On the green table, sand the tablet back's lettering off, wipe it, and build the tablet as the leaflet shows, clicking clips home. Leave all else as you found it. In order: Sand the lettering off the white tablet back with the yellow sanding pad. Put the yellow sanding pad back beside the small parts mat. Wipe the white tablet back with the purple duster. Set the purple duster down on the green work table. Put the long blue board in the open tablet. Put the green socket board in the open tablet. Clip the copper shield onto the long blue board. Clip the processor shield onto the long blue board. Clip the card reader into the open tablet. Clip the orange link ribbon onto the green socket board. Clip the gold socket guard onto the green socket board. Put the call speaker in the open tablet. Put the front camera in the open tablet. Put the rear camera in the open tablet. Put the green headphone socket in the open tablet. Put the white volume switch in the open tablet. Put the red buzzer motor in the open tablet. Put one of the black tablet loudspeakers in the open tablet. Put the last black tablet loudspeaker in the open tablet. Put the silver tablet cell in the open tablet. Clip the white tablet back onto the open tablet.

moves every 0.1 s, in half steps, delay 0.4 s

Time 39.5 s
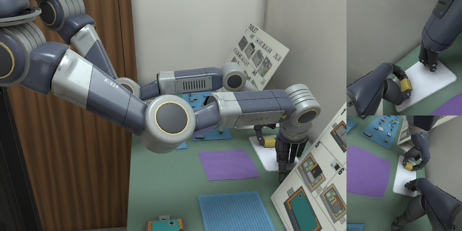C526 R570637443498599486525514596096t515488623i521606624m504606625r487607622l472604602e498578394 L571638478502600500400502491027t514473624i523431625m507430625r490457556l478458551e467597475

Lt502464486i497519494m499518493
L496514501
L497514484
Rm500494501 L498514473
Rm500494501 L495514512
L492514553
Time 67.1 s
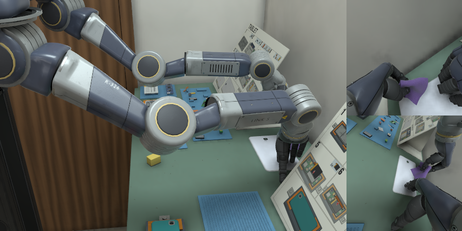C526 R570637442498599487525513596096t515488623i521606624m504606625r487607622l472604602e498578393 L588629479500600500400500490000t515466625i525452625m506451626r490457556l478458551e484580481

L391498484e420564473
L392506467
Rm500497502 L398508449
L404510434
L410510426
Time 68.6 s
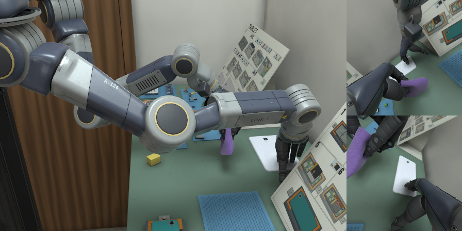C526 R570637442498599487525513596096t515488623i521606624m504606626r487607622l472604602e498578393 L538619457500600500400500490000t515466625i525451625m506451626r490457556l478458551e446607471

Rm499497501
hold
hold
hold
hold
hold
Rm500497502
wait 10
L499522506
L498546510
L497560515
Rm500496502 L499562514e477516519
L499558514
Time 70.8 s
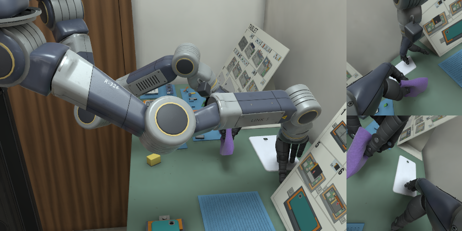C526 R570637442498599487525513596096t515488623i521606624m504607625r487607622l472604602e498578393 L538620457500600500400500490000t515466625i525451625m507451627r490457556l478458551e446607471

L498548510
L498528507
L500508503
hold
hold
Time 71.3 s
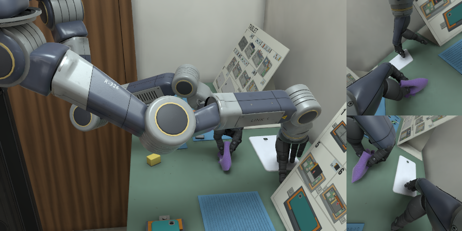C526 R570637442498599487525513596096t515488623i521606624m504606625r487607622l472604602e498578393 L537635461500600500400500490000t515466625i525451625m507451627r490457556l478458551e441611476

R496504498 Lt505462481i493517492m497517488
R497488503 Lt502480492i498501499m499502495r500501502l500500502
R491470502 Lt500502498i500484501m500485499r500502505l501503505
R478454495498498501500m499500500 Lt500511499i500481501m500480499r500502509l501504506
R448458478503494500500m500503499e480522441 Lt500515500i500480498m499481500l501502506
R419472468506490501500m500503498e457544424 Lt500511501i499489498m499490500
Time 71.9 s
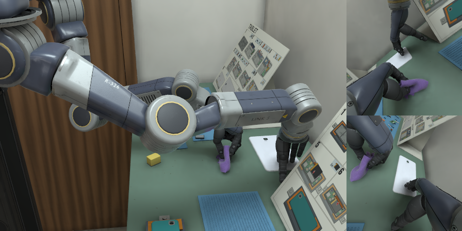C526 R570637442497599486525515596096t515488623i521606624m504606626r487607622l472604602e498578394 L537638461500600500400500490000t515466625i525451625m507451626r490458556l478458551e439612477

R400480461508488501500e439558423 L497482500i499496499m500498500r500500502
R391480456510488500500e429560429 L498458501t500500501l500500501
R386478454511488501500e421556439 L498444501
R385478455511488501500e416552452 L498442501t500499500
R385478455510486502500e414550465 L498460501i500501501
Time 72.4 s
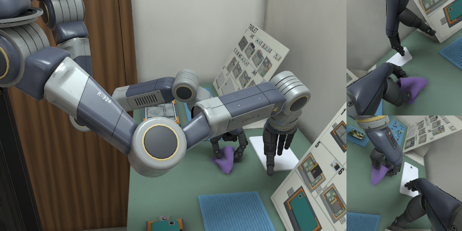C526 R558628438497599487520513597096t515488623i521606624m504606626r487607622l472604602e493583382 L537637461500600500400500490033t515477624i524429625m506428625r490460565l479461559e439612478

R385478455510486502500e411546475
R385478455510488502500e409544484 Li500501500
R385478455510488500500e408540496
R386478457510486500500e408532498
R389478457510486502500e409514482
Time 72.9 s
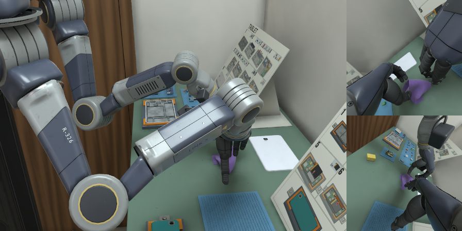C526 R528622425499600497508503600096t515488623i521606624m504606625r487607622l472604602e471599366 L537625461500600500400500490032t515476624i523430626m507430625r490460566l479461560e443609474

R405482464507488502500e424496467
R427488472507490502500e439488464
R456492484e466488474
hold
L500498503
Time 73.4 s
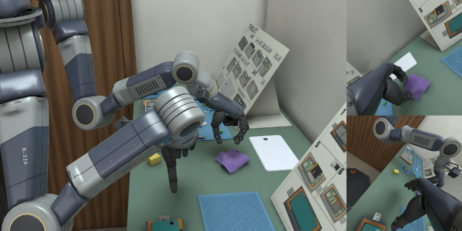C526 R498616413501600506497494600096t515488623i521606624m504606625r487607622l472604602e445608363 L537625461500600500400500490031t515476624i523431625m507430625r490460566l479461560e443609474

hold
hold
hold
L496498501
L496498501
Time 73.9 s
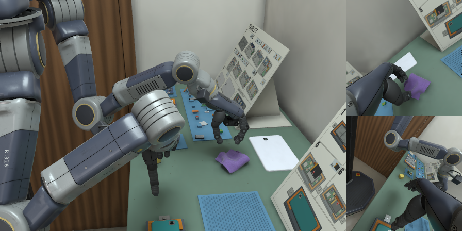C526 R491615410499600509494491599096t515488623i521606624m504606625r487607622l472604602e436607359 L537625461500600500400500490031t515476624i523431625m507430625r490460566l479461560e443609474

L496498501
hold
hold
hold
Lt500502501i500497501m500502499
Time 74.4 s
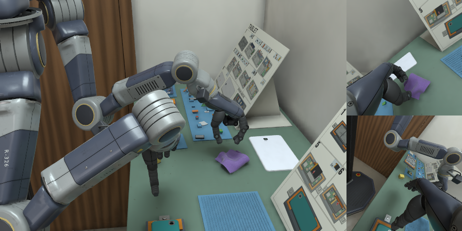C526 R491615410499600509494491599096t515488623i521606624m504606625r487607622l472604602e436607358 L537625461500600500400500490031t515476624i523431625m507430625r490460566l479461560e443609474

Lt500511502i499486503m499513491
Lt500523501i496474501m498522476
Lt500530499i494471498m499523459
Lt500525497i496478496m499512466
Li497488497m500503479
Li496496498m501501490
Lm501501494
Lt500499500i497501500
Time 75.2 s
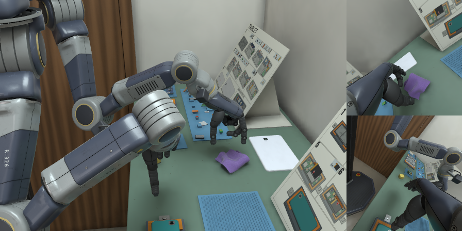C526 R491615410499600509494491599096t515488623i521606624m504606625r487607622l472604602e436607358 L537625461500600500400500490053t515498626i522406627m505452599r490460566l479461560e443609474

L491500520t500491501i499509501
L484502547502500499500t500486501i500517499
L474504576503500500500t500486498i500515496
L465506599503500500500t500488493i500514487
L461506610504500499500t501488485i501512485
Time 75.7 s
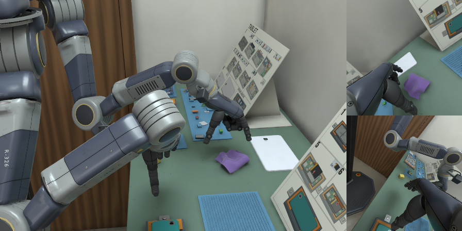C526 R491615410499600509494491599096t515488623i521606624m504606625r487607622l472604602e436607358 L537625461500600500400500490071t515512623i515394624m506457575r490460566l479461560e443609474

L461506613504500499500t501490485i502511488
L461506613504500502500t501489489i502510495
L461508613504500502500t500494497i500499500
L461508613504500499500t500492497i500505498m500500498r500500498l500500499
L461508613504500499500t500496500i500504500m500500499r500499500l500499500
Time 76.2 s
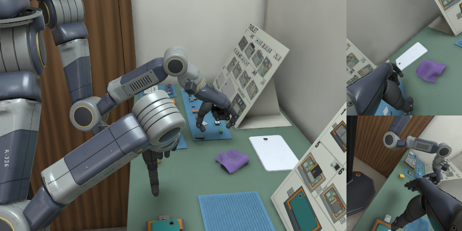C526 R491615410499600509494491599096t515488623i521606624m504606625r487607622l472604602e436607358 L530626482500600503400501490037t516490617i515420613m506457574r490460566l479461560e437614484

L460506611504500499500m500500501r500500501l501500500e486502514
L460506611506500501500t500499500m500500501r500500501l500500501
L461508610i500501500
L461508613504500499500t501493498i502508497m500500498r500500498l500500499
L462508612504500499500t501499500i500500499m500499500r500500499l501500500
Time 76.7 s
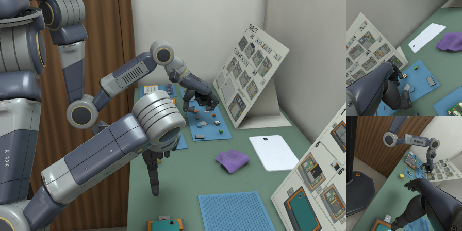C526 R491615410499600509494491599096t515488623i521606624m504606625r487607622l472604602e436607358 L519628513500600506400501491019t516477606i517429607m506457573r490460565l479461559e429618494

L461508613506500501500i500498500m500500501r500500501
L461508613506500501500m500500501r500500501
L460506611506500501500
L461506610506500501500
L461506610e576476541
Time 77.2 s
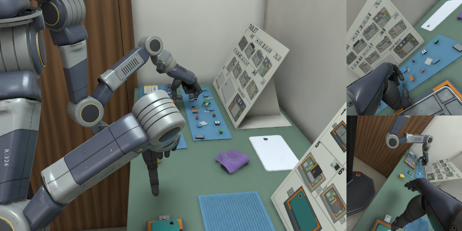C526 R491615410499600509494491599096t515488623i521606624m504606625r487607622l472604602e436606358 L509631544501599510400502491012t517473606i518435606m506456573r490460565l479461559e432617496

L461506610504500499500e569472555
L461506610507500499500e555472566
L467506592
L475504567
L485500538503500500500
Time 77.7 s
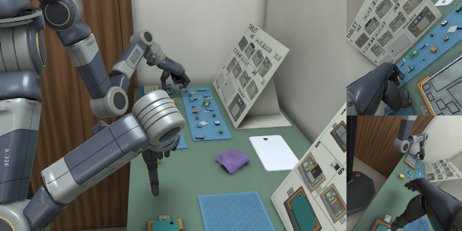C526 R491615410499600509494491599096t515488623i521606624m504606625r487607622l472604602e436606358 L499633574501599514400502491017t517475606i517431607m506456574r490460566l479461560e451613502

hold
L497498500
hold
hold
hold
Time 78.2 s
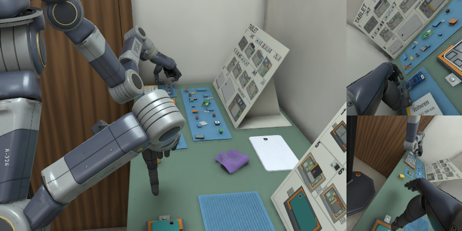C526 R491615410499600509494491599096t515488623i521606624m504606625r487607622l472604602e436607358 L491634596501599517400503491017t517475606i517431607m506456574r490460566l479461560e460607517

L499500498
L500500497
hold
hold
L507520499
L512538498
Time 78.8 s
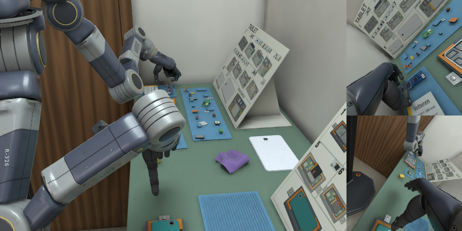C526 R491615410499600509494491599096t515488623i521606624m504606625r487607622l472604602e436607358 L491634596501598517400502491017t517475606i517431607m506456574r490460566l479461560e460607517

L509536498
L502524499
L497514500
hold
hold
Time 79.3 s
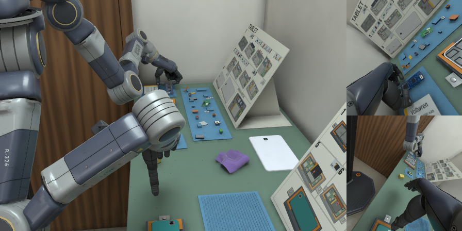C526 R491615410499600509494491599096t515488623i521606624m504606625r487607622l472604602e436607358 L493639596501599517400502491017t517475606i517431607m506456574r490460566l479461560e459608516

Lt500496500i500504501
Lt500495500
Li500505500
L500498500t500501500i500501500
Lt500500499i500502499m500500498r500500498l500500498
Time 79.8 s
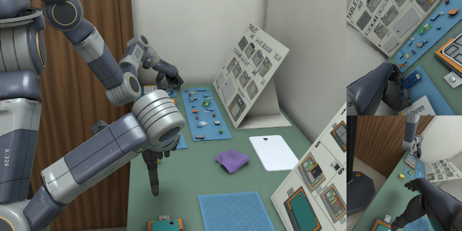C526 R491615410499600509494491599096t515488623i521606624m504606625r487607622l472604602e436607358 L493642596501599517400502491016t517475606i517431607m506456574r490460566l479461560e458609515

Lm500500497r500500497
L497496500t500498499i500503499m500500497l500500498
L499482498m500500497r500499498l500499498
L498468494r500499498
L498470476
L499478454l500500499e488510466
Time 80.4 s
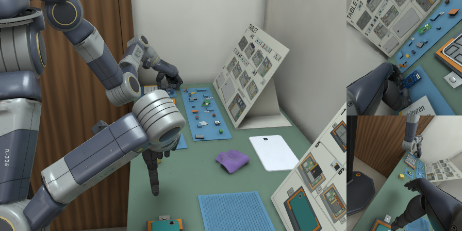C526 R491615410499600509494491599096t515488623i521606624m504606625r487607622l472604602e436607358 L493642596501599517400502491013t517473606i517434608m506456572r490460564l479461558e458609515

L500488422497500500500e464522441
L500496396e432534427
L498500382497498500500
L500498381
L498496382497500500500
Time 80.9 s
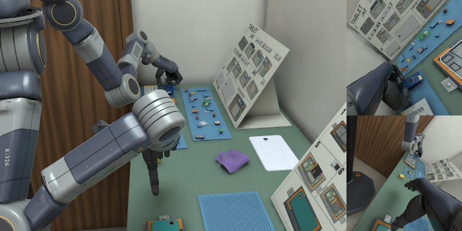C526 R491615410499600509494491599096t515488623i521606624m504606625r487607622l472604602e436606358 L493636591501598517400503491012t517473606i517434608m506456570r490459562l479460556e457609512

L499498386
L501500398494500499500
L500504415
L498514447
L499524477
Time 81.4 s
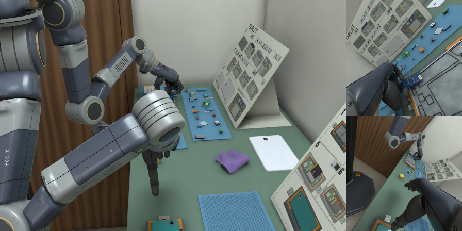C526 R491615410499600509494491599096t515488623i521606624m504606625r487607622l472604602e436606358 L494635560501599516401502490012t517473606i517434608m506456570r490459562l479460556e425618498

L499518496
hold
hold
hold
hold
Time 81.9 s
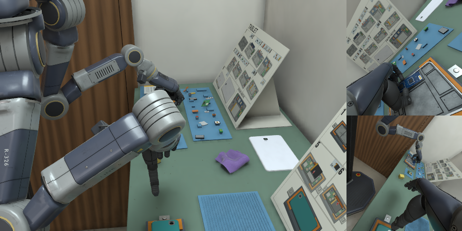C526 R491615410499600509494491599096t515488623i521606624m504606625r487607622l472604602e436606358 L494638541501599514401502490012t517473606i517434608m506456570r490459562l479460556e401615508

hold
L498498501
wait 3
L498500501492502499500
L498500501483502498500
L500502503480502498500
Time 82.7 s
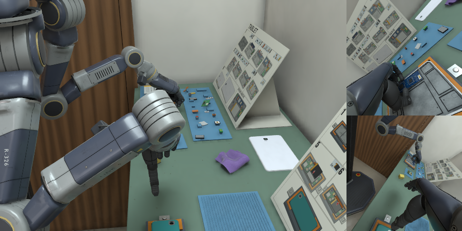C526 R491615410499600509494491599096t515488623i521606624m504606625r487607622l472604602e436606358 L494639541501599514401502490012t517473606i517434608m506456570r490459562l479460556e400615508

L500504503480502498500
L498504501
L498504501
L497504500
hold
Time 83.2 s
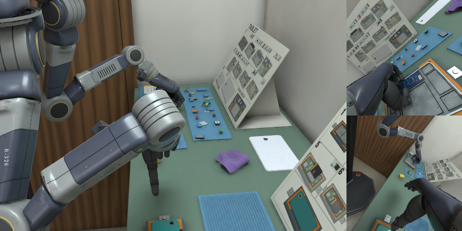C526 R491615410499600509494491599096t515488623i521606624m504606625r487607622l472604602e436606358 L494639541502600502400502491012t517473606i517434608m506456570r490459562l479460556e404616506

hold
L498500501500502500500
hold
hold
hold
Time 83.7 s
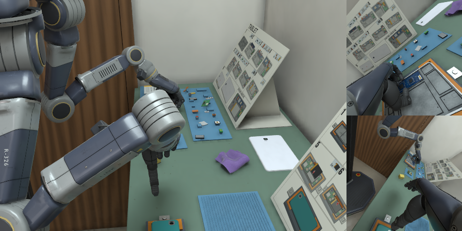C526 R491615410499600509494491599096t515488623i521606624m504606625r487607622l472604602e436606358 L494640541502600499400502491012t517473606i517434608m506456570r490459562l479460556e406616505

Lt500499500i500501500
Lt500501500i500499500
Lt500503500i500498500
Li500497500
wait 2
Li500498500
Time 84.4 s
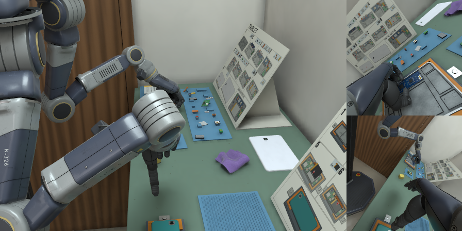C526 R491615410499600509494491599096t515488623i521606624m504606625r487607622l472604602e436606358 L494640541502600499400502492013t517473607i517434608m506456570r490459562l479460556e406616505

Li499498500
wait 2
L497496500
L498494501
Lm500500501r500500501l500500501
Li500501500m500500503r500500502l500500502
Lm500500504
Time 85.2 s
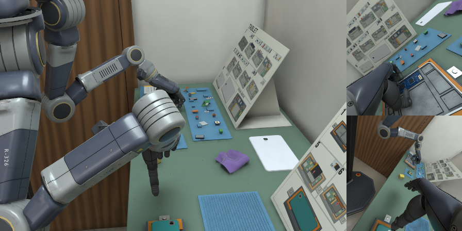C526 R491615410499600509494491599096t515488623i521606624m504606625r487607622l472604602e436606358 L494640541502600499400502492017t517476607i517430608m506456570r490459562l479460556e406616505

Lr500500502l500500502
L497496500t499504500i500496500r500500502
L497480500500502500500t498508501i499491500m500500501
L501464502500506500500t498507500r500501501
L512472505502522499500r500501501l501501501
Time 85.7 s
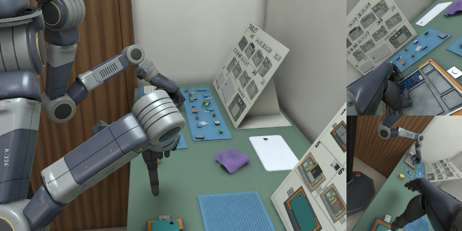C526 R491615410499600509494491599096t515488623i521606624m504606625r487607622l472604602e436606358 L494639541502600499400502492017t517476607i517431608m506457572r490459563l478460557e407617504

L522486511506540498500t500502500
L531496513507552496500
L536500515507560496500
L535500518509564495500
L535498520510564497500
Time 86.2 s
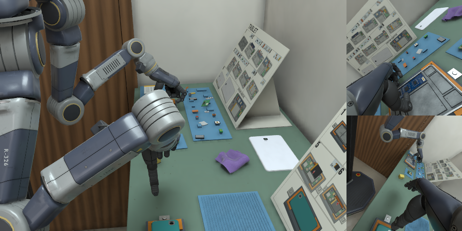C526 R490615410499600509494491599096t515488623i521606624m504606625r487607622l472604602e436606358 L495634542503600499400503500029t515483607i516422608m506457574r490460566l478460559e417618501

L534498519510562497500
L535498518509562495500
L535500518509562495500
L535500518509562495500
L534500516509560495500
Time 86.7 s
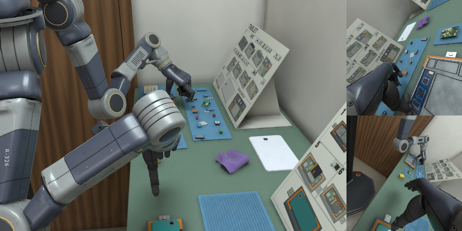C526 R491615410499600509494491599096t515488623i521606624m504606625r487607622l472604602e436606358 L505634546507600504415504553030t516484607i516422608m506457574r490460566l479461560e450613500

L534498516509556495500e515480563
L534498516509556495500e500482575
L532500517509560495500e506474576
L532500517509560495500e520460564
L532500517509558495500
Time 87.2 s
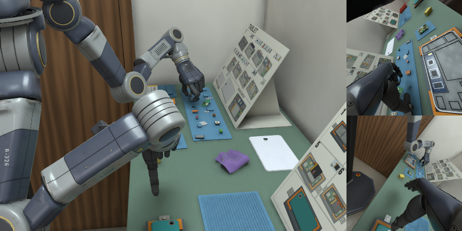C526 R491615410499600509494491599096t515488623i521606624m504606625r487607622l472604602e436606359 L516634551514599506459501591030t516484607i516422608m506457574r490460566l479461560e464605513

L529500513507550496500
L520500509505538496500
L509498505503522497500
hold
L499498498
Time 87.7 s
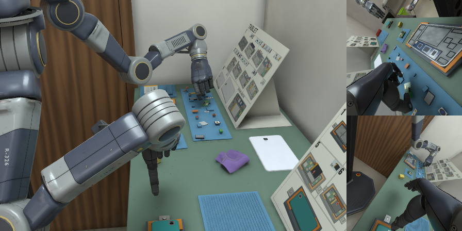C526 R491615410499600509494491599096t515488623i521606624m504606625r487607622l472604602e436606359 L526634556521598504513493599030t516484607i516422608m506457574r490460566l479461560e468596532

hold
hold
hold
hold
L499498498
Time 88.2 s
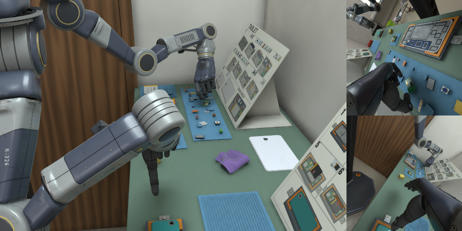C526 R491615410499600509494491599096t515488623i521606624m504606625r487607622l472604602e436606359 L529634558523597502531490594030t516484607i516422608m506457574r490460566l479461560e471591535

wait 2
L496520495496500495500
L495540494495500491500
L496540495
L500526500
L500512500
hold
L499498498
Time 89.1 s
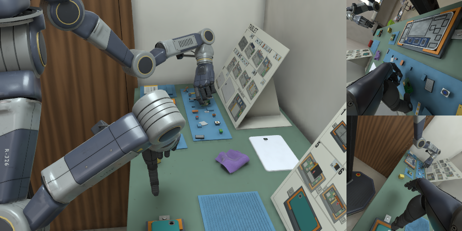C526 R491615410499600509494491599096t515488623i521606624m504606625r487607622l472604602e436606359 L529640556526597500531491595030t516484607i516422608m506457574r490460566l479461560e469593534

hold
Li500504500
hold
Li501505500
Li501505500
Li501505500
Lt500499500i500501499
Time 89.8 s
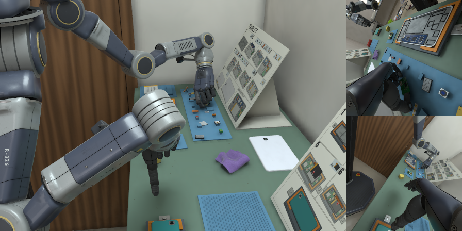C526 R491615410499600509494491599096t515488623i521606624m504606625r487607622l472604602e436606359 L529643557526596500531491595030t516484607i516423608m506457574r490460566l479461560e469594534

Lt500497500i500501499m500500498r500499498l500500498
Lm500500497r500500497
L499498498t500498500m500500497l500500498
L497482500m500500497r500500498l500499498
L496468498497498500500
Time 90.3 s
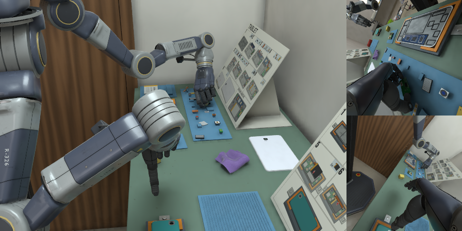C526 R491615410499600509494491599096t515488623i521606624m504606625r487607622l472604602e436606359 L529642556526596500531491595027t516485607i517428608m506457574r490460566l479461560e469594534

L491468495497490500500t500498498i500503499r499499498
L483478486497478503500
L471488472494460505500
L459494464491446505500
L453498459489438506500
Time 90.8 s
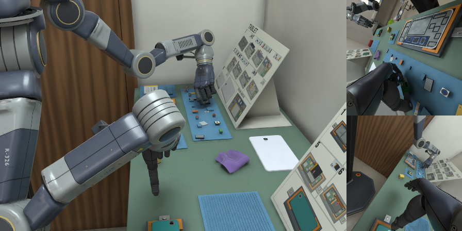C526 R491615410499600509494491599096t515488623i521606624m504606625r487607622l472604602e436606359 L529639557527596500530492595026t516483608i517428608m506456570r490460563l479460556e469593534

L451498457489436506500
L451498457489434506500
L453498459489434506500
L454498457488436507500
L454498457488436507500
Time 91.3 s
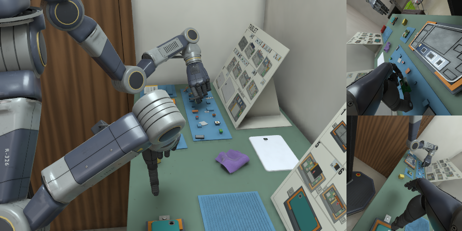C526 R491615410499600509494491599096t515488623i521606624m504606625r487607622l472604602e436606359 L520636549522597504491498600026t517483607i517427608m506456570r490459562l479460556e460605523

L453498459489434506500
L453500459489434506500
L453500459488436505500
L453498459488436505500
L453498459489434506500
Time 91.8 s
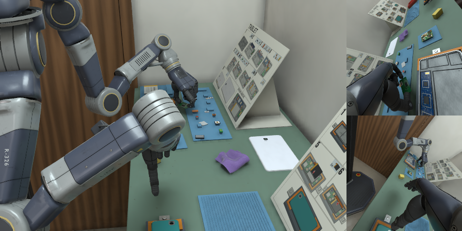C526 R491615410499600509494491599096t515488623i521606624m504606625r487607622l472604602e436606359 L508636537513599505435505575026t517483607i517427608m506456570r490459562l479460556e440616507

L454498460489436506500
L461500465490446503500
L470504473491458502500
L482516484494476502500
L492526494497490503500t498498499
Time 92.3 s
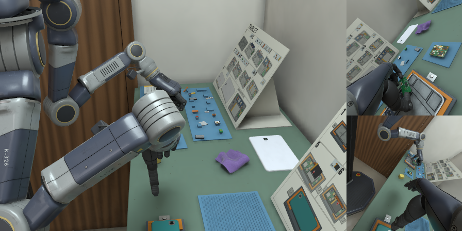C526 R491615410499600509494491599096t515488623i521606624m504606625r487607622l472604602e436606358 L495635526505600501403505522026t517483607i517427608m506456569r490459562l479460556e407617499

L497520500
L497506503500500500500
hold
hold
hold
